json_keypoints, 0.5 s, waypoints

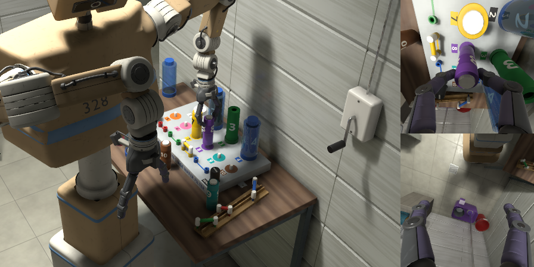R 367 -181 505, 0 0 -100, 0 100 0, 126, tips 0 -74 146, 0 74 147. L 43 525 158, 15 -3 -99, 20 98 0, 31, tips 0 23 145, 0 -24 145. Base. Camera 1010 -875 1410, -46 64 -61, 79 61 4
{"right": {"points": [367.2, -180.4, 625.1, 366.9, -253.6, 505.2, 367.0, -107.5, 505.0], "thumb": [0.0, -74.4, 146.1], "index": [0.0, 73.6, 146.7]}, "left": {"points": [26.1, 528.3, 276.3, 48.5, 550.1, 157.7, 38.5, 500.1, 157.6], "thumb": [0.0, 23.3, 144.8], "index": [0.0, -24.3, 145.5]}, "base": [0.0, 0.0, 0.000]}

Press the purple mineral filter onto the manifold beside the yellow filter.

{"right": {"points": [367.0, -181.4, 625.0, 366.8, -254.6, 505.1, 366.8, -108.5, 505.0]}, "left": {"points": [25.9, 527.3, 246.3, 46.8, 541.7, 127.6, 39.8, 506.5, 127.5], "thumb": [0.0, -16.1, 121.9], "index": [0.0, 29.8, 107.1]}}
